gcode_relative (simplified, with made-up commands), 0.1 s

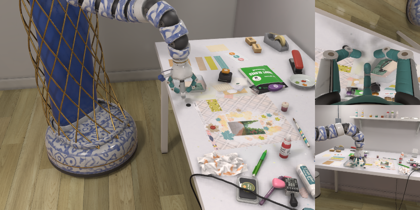R 759 -120 772, 5 12 -99, -60 80 6, 33, tips 0 -25 133, 21 12 133, -21 12 133. Camera 1429 -1158 1547, -51 66 -56, 79 61 0

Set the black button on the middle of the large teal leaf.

G91 G1 X3.4 Y-1.0 Z5.0 A0.0 B0.0 C-2.0 S32.6
